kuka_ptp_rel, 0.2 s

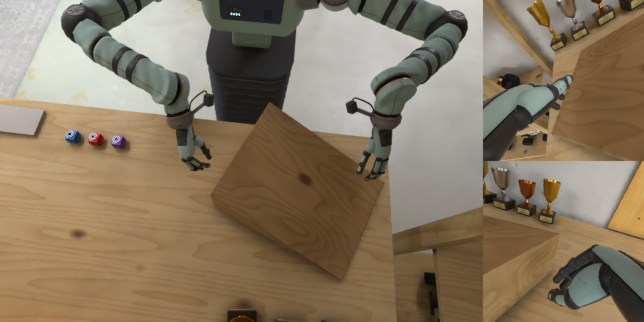R joints 87 55 -75 102 -134 64 -101, 548 -58 97, 5 50 -86, 99 -15 -3, 9, tips 13 28 105, 18 50 106, 3 49 106. L joints 53 82 -39 111 95 -93 99, 491 344 90, 2 -18 -98, -90 -42 6, 4, tips 57 -74 73, 25 -91 101, 4 -90 109. Torso joints 383. Camera 820 71 819, -36 -5 -93, -13 99 -1

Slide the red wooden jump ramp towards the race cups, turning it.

R: PTP_REL {A1 -3.38, A2 -2.06, A3 0.86, A4 -4.48, A5 -0.34, A6 -4.66, A7 1.01}
R: GRIP(7.1)
R: SET_thumb({thumb_x 0.0, thumb_y -1.8, thumb_z 1.0})
R: SET_index({index_x 0.0, index_y 1.5, index_z 1.0})
R: SET_middle({middle_x 0.0, middle_y 0.8, middle_z -1.0})
L: PTP_REL {A1 -2.29, A2 -0.73, A3 -0.66, A4 -0.51, A5 -3.15, A6 2.28, A7 2.04}
L: GRIP(7.9)
L: SET_index({index_x 0.4, index_y -3.2, index_z -0.9})
L: SET_middle({middle_x 0.0, middle_y -5.9, middle_z -1.8})
